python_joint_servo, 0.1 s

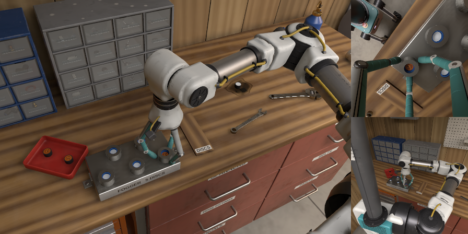R joints 100 24 -86 119 97 -94 94, 480 31 52, 0 0 -100, 100 3 0, 45, tips 0 -29 200, 25 14 200, -25 14 199. Torso joints 279. Camera 64 313 725, 56 -42 -72, -57 -82 4
arm.servo_j([1.752, 0.418, -1.496, 2.080, 1.689, -1.632, 1.633])
arm.gripper.move(0.045)
arm.move_thumb(0.000, -0.029, 0.200)
arm.move_index(0.025, 0.014, 0.200)
arm.move_middle(-0.025, 0.014, 0.199)
torso.move(0.279)

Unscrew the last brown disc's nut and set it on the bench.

arm.servo_j([1.760, 0.417, -1.502, 2.078, 1.696, -1.625, 1.893])
arm.gripper.move(0.024)
arm.move_thumb(0.000, -0.023, 0.200)
arm.move_index(0.020, 0.011, 0.200)
arm.move_middle(-0.021, 0.012, 0.199)
